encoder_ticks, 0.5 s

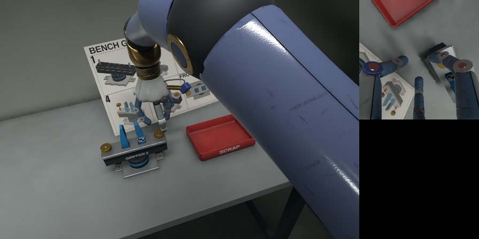R joints 1 54 -20 59 17 70 -115, 651 -111 96, -1 0 -100, -10 99 0, 47, tips 0 -31 147, 31 10 147, -27 15 146. Torso joints 516. Camera 214 144 492, 62 -48 -62, -66 -75 -8
2058,2660,1820,2720,2240,2846,740,47,0,-31,147,31,10,147,-27,15,146,516

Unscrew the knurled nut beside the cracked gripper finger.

2027,2640,1823,2758,2237,2825,766,43,0,-31,147,22,16,146,-26,15,146,516
